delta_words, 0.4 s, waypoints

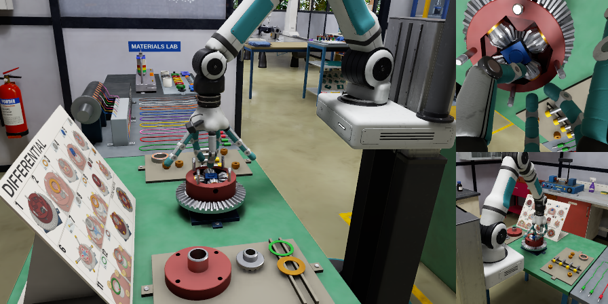R -43 388 915, 0 100 0, -22 0 98, 34, tips 0 -25 147, 111 -36 131, 14 20 147, -15 20 147, -112 -36 130. Base. Camera 513, 1 37 93, 100 -2 0

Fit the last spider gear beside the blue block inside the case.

R up 26 close 1t500500500i502499498m500500500r500500500l498500498 B500500500
